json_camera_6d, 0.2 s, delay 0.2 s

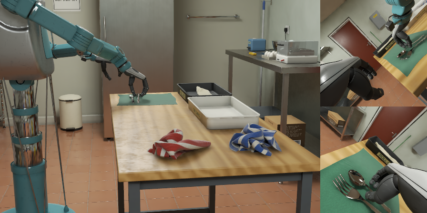R -108 -63 2254, 1 98 21, 100 -3 7, 21, tips 15 29 124, 21 65 125, 4 65 125. L -245 -163 2439, 35 92 19, -94 34 8, 40, tips 15 -19 125, 21 -74 125, 4 -74 125. Base. Camera 437, -1 -98 -21
{"right": {"position": [-0.108, -0.063, 2.254], "rotation": [-0.072, -0.206, 0.976, 0.997, -0.027, 0.067], "gripper": 0.021, "thumb": [0.015, 0.029, 0.124], "index": [0.021, 0.065, 0.125], "middle": [0.004, 0.065, 0.125]}, "left": {"position": [-0.245, -0.163, 2.439], "rotation": [-0.004, 0.209, -0.978, -0.936, 0.343, 0.078], "gripper": 0.040, "thumb": [0.015, -0.019, 0.125], "index": [0.021, -0.074, 0.125], "middle": [0.004, -0.074, 0.125]}, "base": [0.000, 0.000, 0.000]}

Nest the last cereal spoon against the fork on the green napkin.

{"right": {"position": [-0.108, -0.057, 2.255], "rotation": [-0.072, -0.206, 0.976, 0.997, -0.028, 0.068], "gripper": 0.021, "thumb": [0.015, 0.029, 0.124], "index": [0.021, 0.065, 0.125], "middle": [0.004, 0.065, 0.125]}, "left": {"position": [-0.245, -0.164, 2.439], "rotation": [-0.005, 0.209, -0.978, -0.936, 0.343, 0.078], "gripper": 0.040, "thumb": [0.015, -0.019, 0.124], "index": [0.021, -0.075, 0.125], "middle": [0.004, -0.073, 0.125]}, "base": [0.000, 0.000, 0.000]}
